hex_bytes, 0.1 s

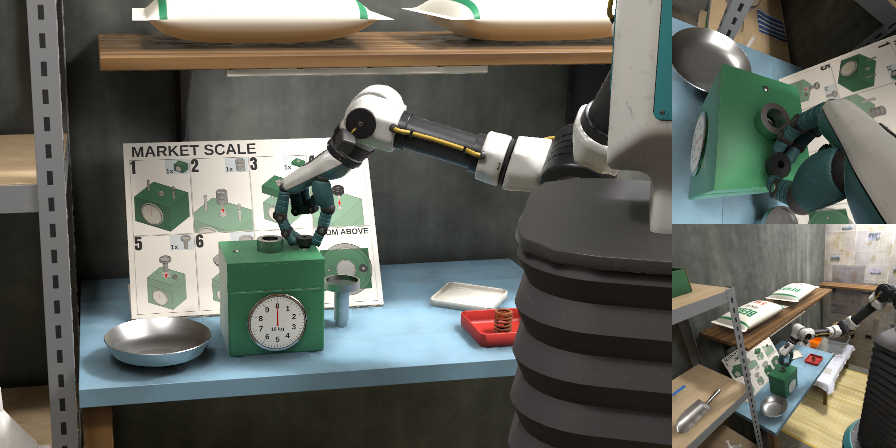R -42 454 1637, 0 100 0, -96 0 28, 19, tips 14 30 124, 23 64 125, 6 63 124, -10 40 63, -21 39 57. Base. Camera 620, 0 26 97, 100 -1 0

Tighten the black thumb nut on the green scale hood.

7FE7FB80180B7F09A9F73800800800800800800800800800800800800800800800800800800
